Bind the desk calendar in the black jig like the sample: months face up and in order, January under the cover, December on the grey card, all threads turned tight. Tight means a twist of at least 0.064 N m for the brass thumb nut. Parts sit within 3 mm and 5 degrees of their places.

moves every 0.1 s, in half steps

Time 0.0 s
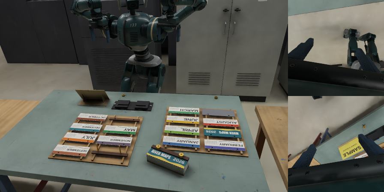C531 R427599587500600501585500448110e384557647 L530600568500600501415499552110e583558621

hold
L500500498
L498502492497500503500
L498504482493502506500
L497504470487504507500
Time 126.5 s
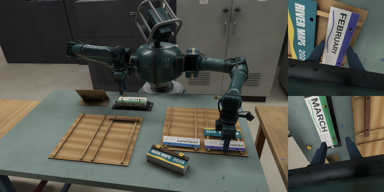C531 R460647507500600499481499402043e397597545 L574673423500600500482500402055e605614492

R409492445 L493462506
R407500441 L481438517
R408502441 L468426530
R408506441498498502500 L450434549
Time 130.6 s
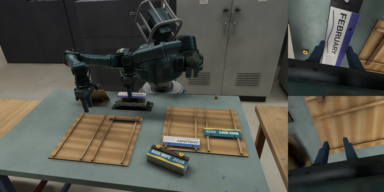C531 R420655481499600499482499402036e389609549 L473659515500600501481501402055e546586501

L499506494
L499508496
L500510500
L500510500
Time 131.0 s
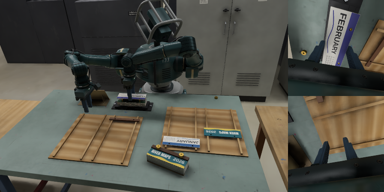C531 R420655481499600499482499402036e389609549 L473661515500600501481501402055e546587500

L500510500
L500510500
L500510500
L500510500
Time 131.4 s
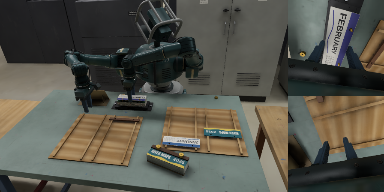C531 R420655481499600499482499402036e389609549 L473663515500600501481501402055e545588500

L500512500
L500512500
L500510500
L500510500
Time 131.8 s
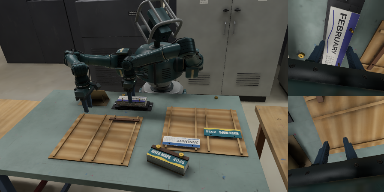C531 R420655481499600499482499402036e389609549 L473665515500600501481500402055e545589499

L500512500
L500516500500500500500
L500500500
hold
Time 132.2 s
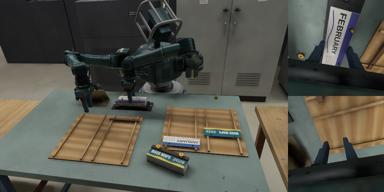C531 R420655481499600499482499402036e389609549 L473665515500600500481500402055e545589500

hold
hold
hold
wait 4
L500500500500500500515
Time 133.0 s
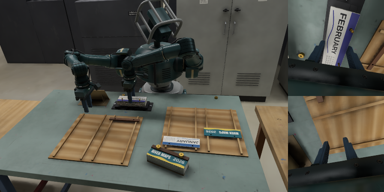C531 R420655481499600499482499402036e389609549 L473665515500600500481500402055e545589499

R500500500500498500500
hold
L500498500
L500484502
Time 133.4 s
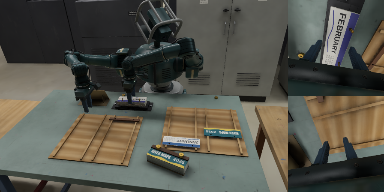C531 R420655481499600499483499401036e389609549 L473665515500600500481500402070e545589499

L502466498
L514454482
L528452461
L543470437
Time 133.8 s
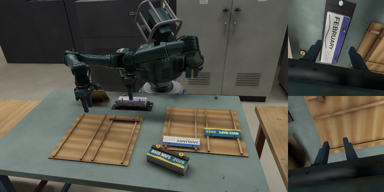C531 R420655481499600499483499401036e389609549 L476656511500600500481500402070e550586499

L555490420
L563500410
L563500410
L563500410e558514487
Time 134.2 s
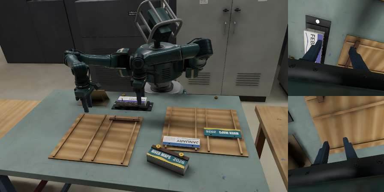C531 R420655481499600499483499401036e389609549 L489655492499600501481501402070e564590494

L561500410e553512490
L561500410498500498500
L561500410
L563500410
